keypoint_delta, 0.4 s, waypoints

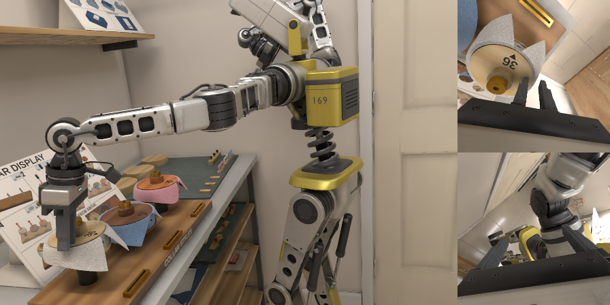R 221 74 1393, 71 64 -27, 41 -70 -58, 110. L -352 310 628, -20 98 -6, 8 -5 -100, 21. Base. Camera 467, -3 26 97, 99 11 0

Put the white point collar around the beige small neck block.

R500500500 L500493500501500496500501504 B500500500
